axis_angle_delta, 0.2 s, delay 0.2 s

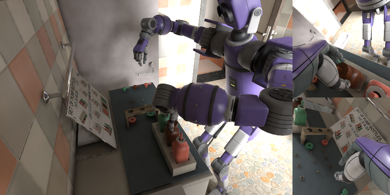R 394 -361 1066, 0 0 -100, 84 54 0, 10, tips 15 29 124, 15 65 125, 6 43 74, -10 40 65. L 451 90 986, 0 2 -100, 63 78 2, 49, tips 15 -14 124, 24 -78 126, 6 -78 125, -11 -42 57. Base. Camera 744 548 1497, -30 -76 -57, -92 40 -5

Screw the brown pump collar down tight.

right position: 0.0 0.0 0.0; gripper: 1.0; thumb: 0.0 0.0 0.0; index: 0.0 0.0 0.0; middle: 0.0 0.0 0.0; ring: 0.0 0.0 0.0
left position: 0.0 0.0 0.2; rotation: -0.02 -0.01 1.00 48.8; gripper: 5.1; thumb: 0.0 0.1 0.0; index: -0.1 -0.2 0.0; middle: 0.0 -0.3 0.0; ring: 0.0 0.2 0.8
base: 0.0 0.0 0.0
